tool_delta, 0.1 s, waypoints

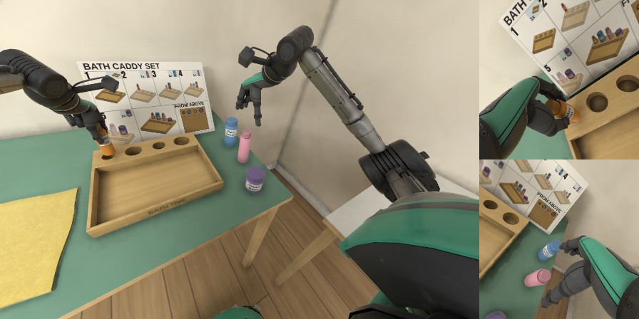R 52 223 478, 0 100 0, -48 0 88, 96, tips 15 -12 123, 21 106 124, 4 106 125, -13 107 122, -28 104 102. L -388 309 408, 1 100 0, 50 -1 -87, 26, tips 15 -24 124, 25 -65 126, 6 -65 125, -10 -42 56, -22 -41 51. Base. Head -31 31. Camera 426, 7 66 75, 99 -11 0

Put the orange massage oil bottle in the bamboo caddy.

R500500500500501499500 L497495500501500499485t503477493i497511497m499510496r500500500l501501501 B500500500
